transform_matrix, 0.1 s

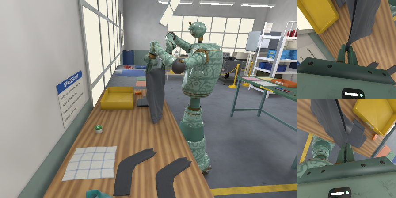R 339 93 1260, 30 -16 -94, 81 -48 34, 4. L 445 274 1258, 29 -17 -94, -81 48 -33, 9. Base. Camera 212 1569 1518, 16 -92 -36, -98 -18 2
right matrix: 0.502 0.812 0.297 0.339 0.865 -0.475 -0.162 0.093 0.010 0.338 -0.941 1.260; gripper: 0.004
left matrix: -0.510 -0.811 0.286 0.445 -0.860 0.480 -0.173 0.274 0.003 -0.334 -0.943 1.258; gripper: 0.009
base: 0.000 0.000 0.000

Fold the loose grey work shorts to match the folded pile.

right matrix: 0.502 0.812 0.298 0.339 0.865 -0.475 -0.161 0.092 0.011 0.339 -0.941 1.282; gripper: 0.001
left matrix: -0.509 -0.811 0.287 0.445 -0.861 0.479 -0.172 0.274 0.002 -0.335 -0.942 1.278; gripper: 0.005
